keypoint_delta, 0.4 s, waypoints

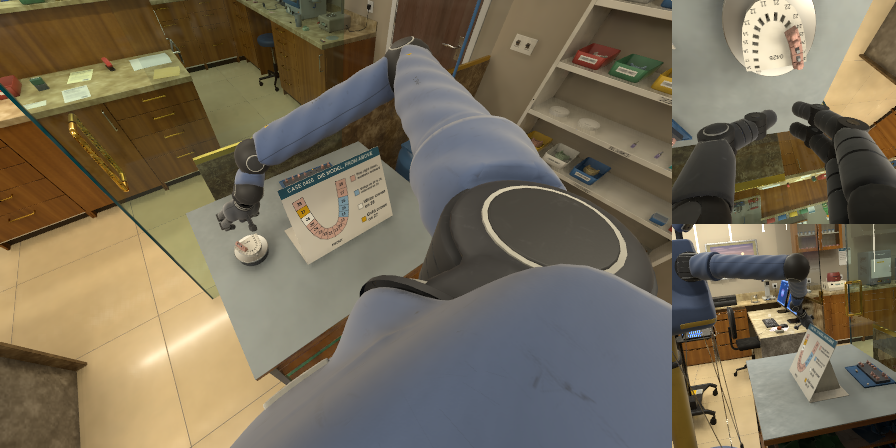R -351 708 563, -45 85 29, -79 -23 -56, 18, tips 0 -21 177, 15 20 178, -15 19 178. Base. Head -45 52. Camera 1727, 0 79 61, 100 0 0

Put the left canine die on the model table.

R492486624530522452551531441t500500500i500500500m500499500
